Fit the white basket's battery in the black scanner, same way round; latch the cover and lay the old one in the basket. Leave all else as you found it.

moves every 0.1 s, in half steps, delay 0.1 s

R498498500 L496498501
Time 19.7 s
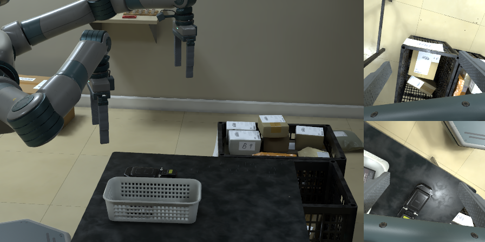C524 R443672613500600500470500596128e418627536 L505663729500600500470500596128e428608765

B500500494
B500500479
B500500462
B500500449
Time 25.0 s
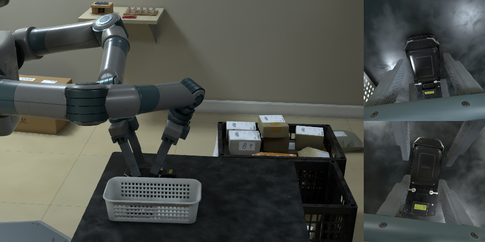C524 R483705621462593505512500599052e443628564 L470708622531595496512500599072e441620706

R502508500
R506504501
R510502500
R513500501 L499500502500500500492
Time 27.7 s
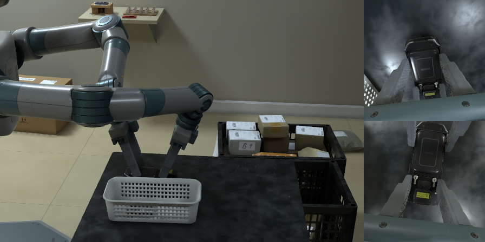C524 R489708620463593504512500599047e446631568 L470708622531595496512500599057e441620706

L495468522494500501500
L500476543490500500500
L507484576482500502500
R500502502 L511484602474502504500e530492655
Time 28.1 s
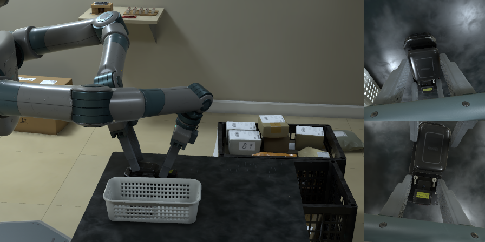C524 R489708620463593504512500599047e446631568 L469704624531595494512502599058e442617710

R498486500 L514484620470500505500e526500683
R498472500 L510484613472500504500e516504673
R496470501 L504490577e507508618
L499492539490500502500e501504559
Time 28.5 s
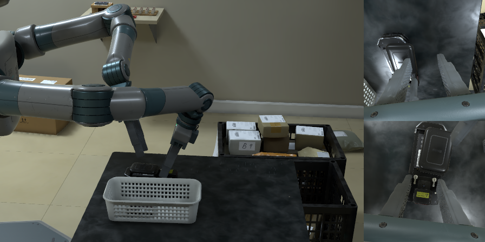C524 R489707620463593504512500599047e446630568 L472702641529594481512516598049e446616736

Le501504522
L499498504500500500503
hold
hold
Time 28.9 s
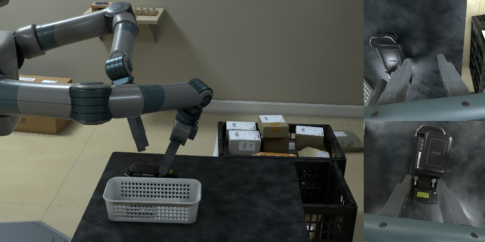C524 R489705620463593505512500599047e445629567 L472701646528593477512521597052e446616743

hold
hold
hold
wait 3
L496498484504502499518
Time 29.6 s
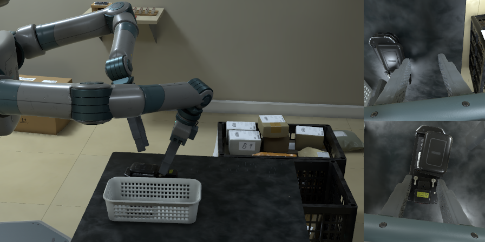C524 R489705620463593504512500599047e445629567 L472701646528593477512520597052e446616743

L494498466510504498500
L489498437518506498500
L486500415524508497500
L485508407528508496500
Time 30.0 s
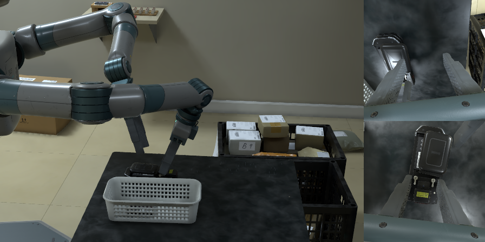C524 R489705620463593504512500599047e445629567 L472701642529594481514516598070e446616737

L486518413526508496500e477512357
L488528441518506496500e482516395
L495534468
L495526489
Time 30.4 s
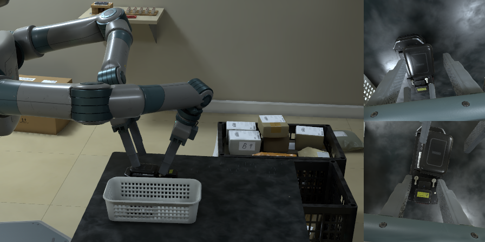C524 R489705620463593504512500599047e445629567 L470704628529595493518502598070e443616715

hold
hold
L498500500
hold
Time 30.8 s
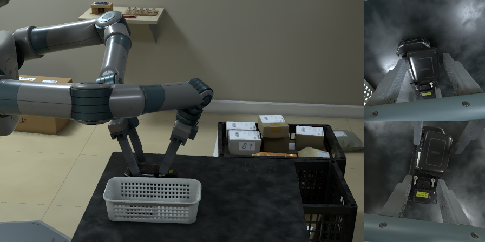C524 R489705620463593504512500599047e445629568 L470707626530595494519501598070e443618712

L499498502500500500481
L499498502
hold
hold
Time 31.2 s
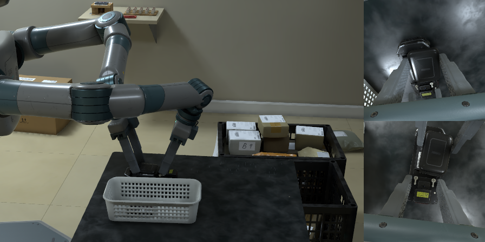C524 R489705620463593504512500599047e445629568 L470707626530595494519500598057e443618712

hold
L498498500500500500490
L498496500
L497490503
L493484504
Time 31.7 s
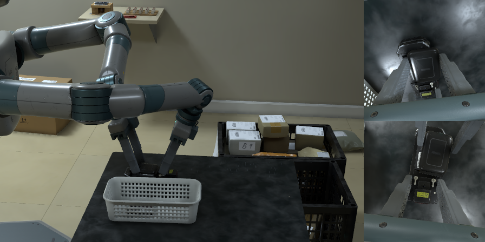C524 R489705620463593504512500599047e445629568 L470707626530595494519500598057e443618712

L487474505
L487472513498500500500
L492478527494498499500
L504484551486496501500
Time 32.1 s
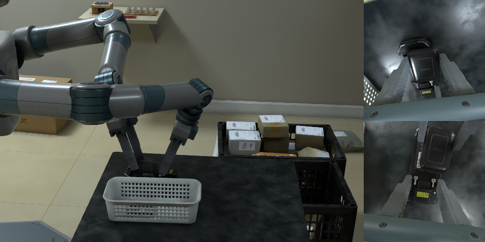C524 R489705620463593504512500599047e445629568 L468704627530595494519501598057e443616713

L512486577478494503500
R494496501499500496500 L519486598472494504500e521502653
R484494504498500490500 L519486608468492505500
R470492505497500478510 L517488601470492505500
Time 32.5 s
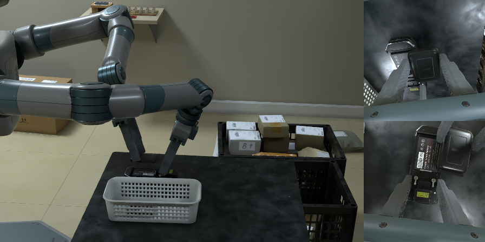C524 R489705620463593504512500599047e445629567 L470702637530594485516510598057e445615729

R454490507497500468500 L513490581477494505500
R442488507497500460500 L507492556484496504500
R436486507496500456500 L503494532
R440488508496500458500
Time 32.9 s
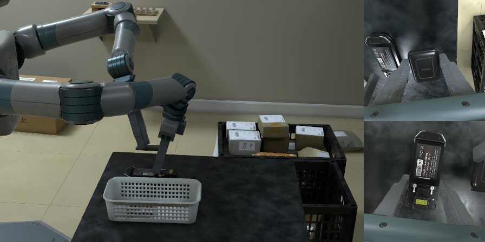C524 R483704620477597502512501599057e439626559 L473701650528592473512525596057e446617751

R450490507496500466500
R465492508499500478500
R479494505499500488500
hold
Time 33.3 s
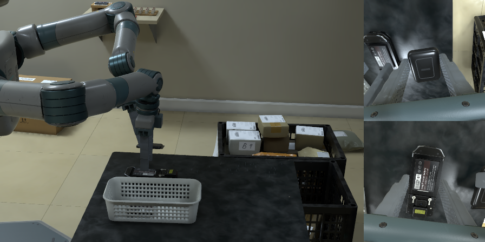C524 R475702621498600500512500599057e431623551 L473700652528592472512526596057e446618753

hold
hold
hold
R499514502e505502505
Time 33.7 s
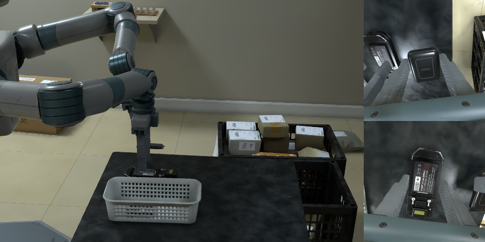C524 R474702622500600500512500599057e430623550 L473700652528592472512526596057e446618753

R499528502
R499540502
R499542502
R499530502
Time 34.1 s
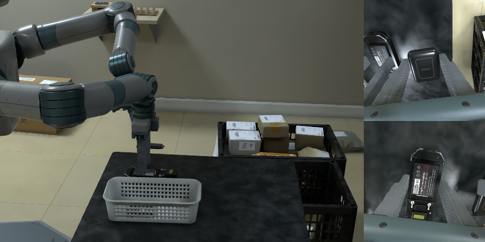C524 R474707622500600500512500599057e431624550 L473700652528592472512526596057e446618753

hold
hold
hold
hold
R498498500500500500484
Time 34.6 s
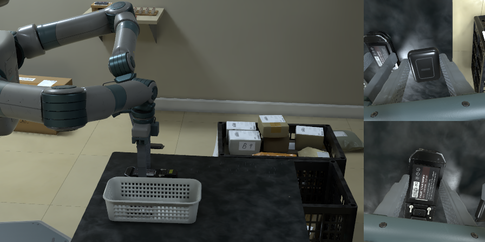C524 R474710622500600500512500599057e432626550 L473700652528592472512526596057e446618753

hold
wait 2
R499494502
R499488502500500500490
R500474502
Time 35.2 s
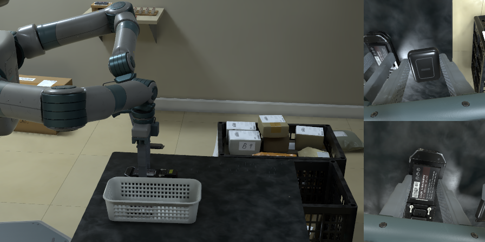C524 R474710622500600500512500599047e432626550 L473700652528592472512526596057e446618753

R502458500
R522452491
R556460475
R589474461500502500500e512492516
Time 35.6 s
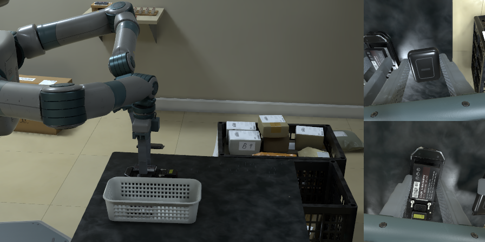C524 R475705621500600500512500599047e431624550 L473700652528592472512526596057e446618753

R611486449
R623492445
R627494444
R613510449
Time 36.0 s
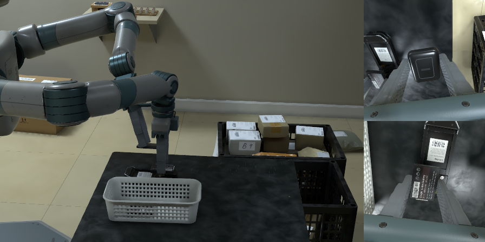C524 R491702614499600501513500599047e433624553 L473700652528592472512526596057e446618753

R591536458
R561556471
R533560484
R513548495
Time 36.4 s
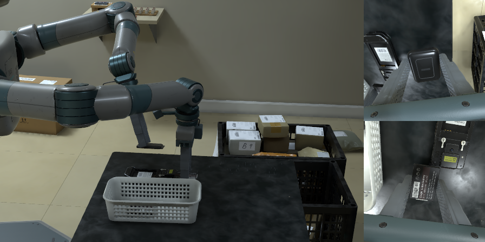C524 R507706607499600501513500599047e438628558 L473700652528592472512526596057e446618753

hold
R498512500500500498510
hold
hold
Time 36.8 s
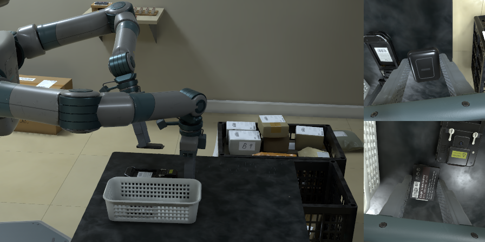C524 R509712606500600500513500599057e439631558 L473700652528592472512526596057e446618753

hold
hold
hold
R499478502
R499456502e502476508
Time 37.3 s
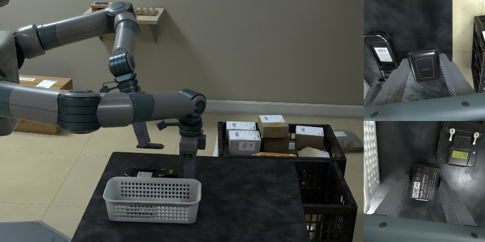C524 R509713606500600500513500599057e439631558 L473700652528592472512526596057e446618753

R499420502
R493398497
R477392481500496500500
R455404457500492500500
